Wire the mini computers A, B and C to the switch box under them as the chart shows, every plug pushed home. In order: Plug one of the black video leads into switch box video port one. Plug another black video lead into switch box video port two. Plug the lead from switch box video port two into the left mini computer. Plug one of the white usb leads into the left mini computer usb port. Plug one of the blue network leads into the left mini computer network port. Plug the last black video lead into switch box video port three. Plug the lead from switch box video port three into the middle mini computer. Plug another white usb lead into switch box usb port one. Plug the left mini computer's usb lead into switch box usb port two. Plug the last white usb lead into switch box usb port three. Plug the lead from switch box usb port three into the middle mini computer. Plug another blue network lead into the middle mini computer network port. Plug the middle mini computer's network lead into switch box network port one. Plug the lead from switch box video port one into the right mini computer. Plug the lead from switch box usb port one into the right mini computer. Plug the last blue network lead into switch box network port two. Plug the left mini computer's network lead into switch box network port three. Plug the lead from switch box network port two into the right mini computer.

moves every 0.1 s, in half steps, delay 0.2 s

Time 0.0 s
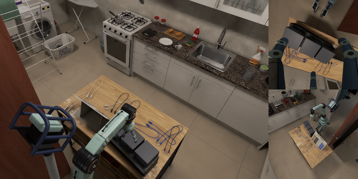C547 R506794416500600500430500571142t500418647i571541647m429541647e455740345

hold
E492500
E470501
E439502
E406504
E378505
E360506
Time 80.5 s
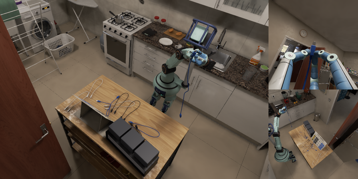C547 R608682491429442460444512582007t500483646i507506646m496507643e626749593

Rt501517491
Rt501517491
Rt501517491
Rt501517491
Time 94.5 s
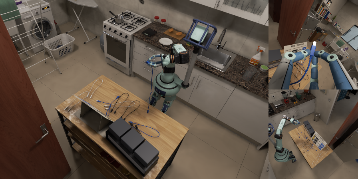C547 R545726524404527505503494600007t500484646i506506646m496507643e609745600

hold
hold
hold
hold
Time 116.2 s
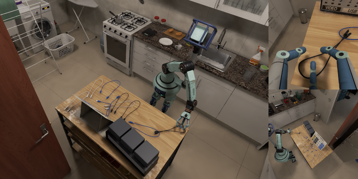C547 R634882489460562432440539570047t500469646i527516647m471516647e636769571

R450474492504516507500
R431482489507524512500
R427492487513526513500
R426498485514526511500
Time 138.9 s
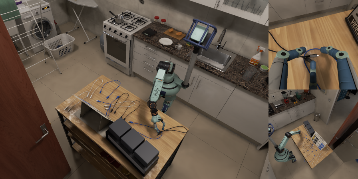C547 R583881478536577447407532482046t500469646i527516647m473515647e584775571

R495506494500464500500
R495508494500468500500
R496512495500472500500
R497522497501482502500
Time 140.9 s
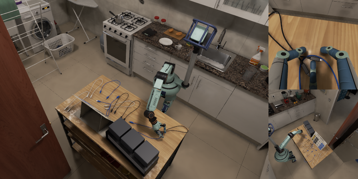C547 R592893473556577468423532444046t500469646i527516647m473515647e582794560

R492466506
R495446504
R498444501
R500468500
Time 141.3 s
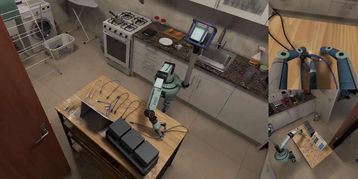C547 R591889473556577468423532444046t500469646i527516647m473515647e582792561

hold
hold
hold
R501498502499508498500
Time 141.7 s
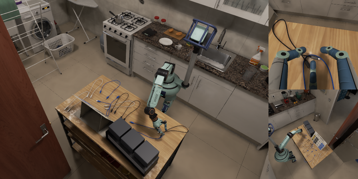C547 R591881474556577468423532444046t500469646i527516647m473515647e583788563

R505496503499518496500
R507496505499526496500
R507498505496532495500
R507500505497536497500
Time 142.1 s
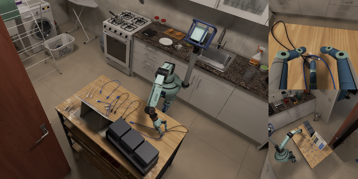C547 R591881474555576464421533449046t500469646i527516647m473515647e583785564

R505500506499536498500
R507500505498536501500
R507502505501536504500
R508502504504536505500
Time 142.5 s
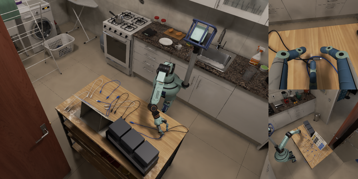C547 R592881475545574450411535470046t500469646i527516647m473515647e586777568

R508502504505534506500
R508502504506534508500
R507502505506534508500
R508502504508534509500
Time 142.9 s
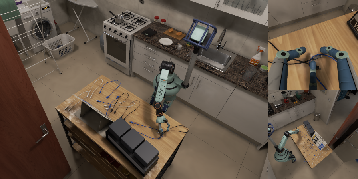C547 R593881475528576441405532496046t500469646i527516647m473515647e592771571

R508502504508536509500
R510502502505536509500
R509504505503534510500
R509506505502534512500
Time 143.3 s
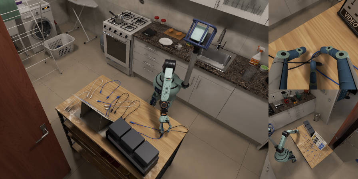C547 R594882476507580441406525522046t500469646i527516647m473515647e598767572

R508504504499534511500
R508504504498536510500
R508504504496536511500
R508506504495534512500
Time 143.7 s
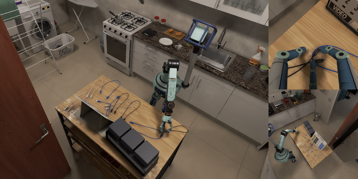C547 R595882477486580442413518546046t500469646i527516647m473515647e605767572

R510506502495534512500
R508504501497534513500
R507504502499534511500
R507506502499534511500
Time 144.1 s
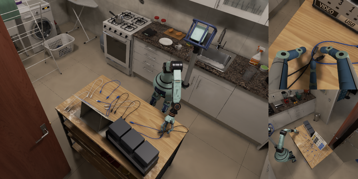C547 R596883478465576446427514567046t500469646i527516647m473515647e612769569

R507504502499534511500
R508504501502536509500
R507504499502536509500
R506506501502536506500
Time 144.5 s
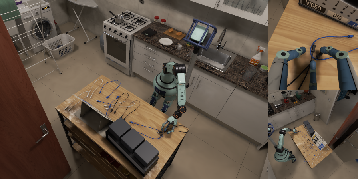C547 R597884479446572456445509583046t500469646i527516647m473515647e619774564

R506506501503536503500
R503504500501536502500
R503504500503536500500
R504504502503536500500
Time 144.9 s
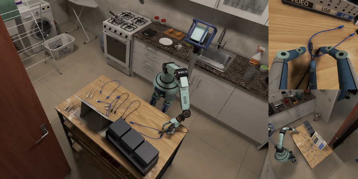C547 R598885480434570474469505595046t500469646i527516647m473515647e624782559

R504506502503534497500
R503506500503532495500
R503506500503528495500
R503506500502522496500
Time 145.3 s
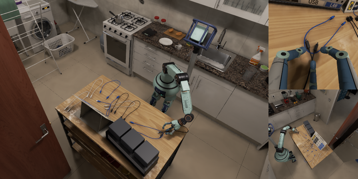C547 R599886481430571494496504600046t500469646i527516647m473515647e627792555

R503506500502514496500
R501506502500508497500
R498502501
hold
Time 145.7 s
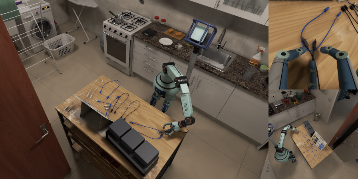C547 R600887482433574507512501599046t500469646i527516647m473515647e627799552

hold
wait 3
R497500500
hold
hold
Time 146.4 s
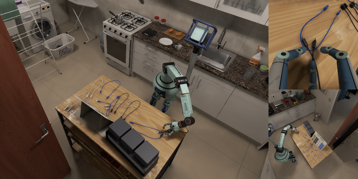C547 R600887482433574508514502599046t500469646i527516647m473515647e627799551

hold
R475508505501500502500t500505500i495497500m506497500
R451516509503502503500
R451522509503502503500t500505500i495497500m506497500
R468524508t500501500i499499499m502499499
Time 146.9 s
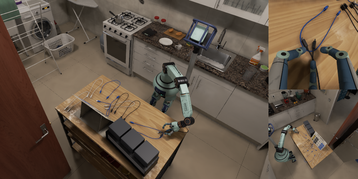C547 R598888482433573508514501599044t500470646i526515647m474515647e626799551

R484528505501500502500t500506498i492495496m509495496
R496528501t500502500i498499500m501500500
R499520498t500505499i494496498m507496498
Rt500509497i489493495m510493496
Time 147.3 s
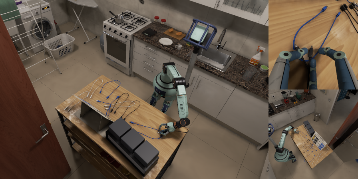C547 R590892484432572510515500599034t500475646i521512646m479512646e622801550

Ri488493495
Rt500505498i495497498m505495498
Rt500499501i503502502m498500501
Rt500498502i504502503m497501502
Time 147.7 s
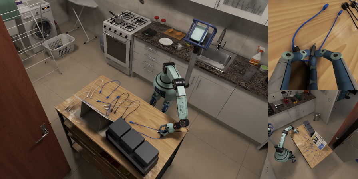C547 R590895484432572510515500599011t500483644i510506642m490507643e622803550

Ri504502503
R500504500m496501502
R500508500
R500508500i501501501
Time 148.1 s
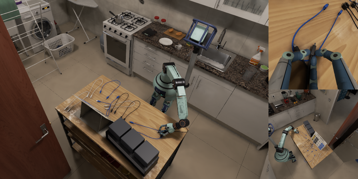C547 R590895484432572510515500599014t500482645i513508645m490507643e622803550

Rt500499501i501501501m495501503
Ri501501501
hold
Rt500501500i499499499m497500502
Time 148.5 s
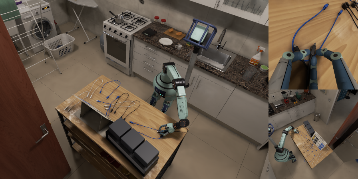C547 R590895484432572510515501599015t500482646i514509646m491507643e622803550

R500510500t500508497i490494495m506495498
Rt500516492i480488487m515490490
R499512498t500521488i474485481m522486483
hold
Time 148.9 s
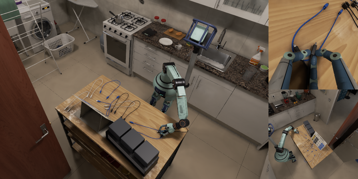C547 R590896484432572510515501599008t500485645i510506644m493506643e622803550

R500512500i480486484
Rt500519489
R500514500
hold
